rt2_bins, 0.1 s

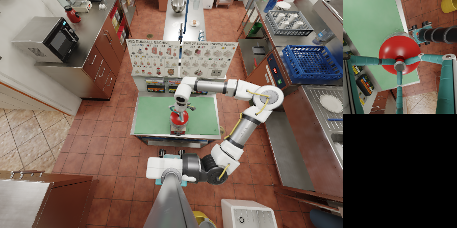R 376 -43 1226, 0 -1 -100, -68 73 -1, 24, tips 0 -18 166, 15 10 167, -16 8 166. Base. Camera 35 -3 2025, 40 3 -92, 6 -100 0

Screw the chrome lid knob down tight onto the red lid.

0 128 128 128 128 128 103 242 128 126 129 130 130 129 126 130 129 128 128 128
